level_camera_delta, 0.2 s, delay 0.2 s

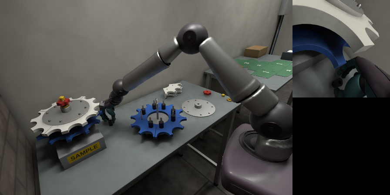R -239 490 669, 0 100 0, -85 0 53, 31, tips 14 24 124, 23 70 125, 6 70 125, -10 40 66, -21 39 60. Base. Camera 1374, -4 48 88, 100 8 0

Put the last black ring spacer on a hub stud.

R500506500500500500480t501509501i500491500m500489500r500500500l500500500 B500500500
